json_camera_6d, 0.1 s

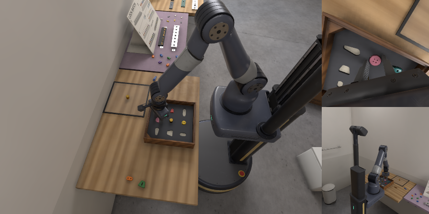R -12 61 959, -1 56 83, -58 -68 46, 36. Base. Camera 871, 1 -56 -83
{"arm": {"position": [-0.012, 0.061, 0.959], "rotation": [-0.816, 0.473, -0.331, -0.578, -0.677, 0.456], "gripper": 0.036}, "base": [0.000, 0.000, 0.000]}

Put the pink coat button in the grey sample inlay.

{"arm": {"position": [-0.012, 0.061, 0.959], "rotation": [-0.816, 0.473, -0.332, -0.578, -0.677, 0.456], "gripper": 0.045}, "base": [0.000, 0.000, 0.000]}
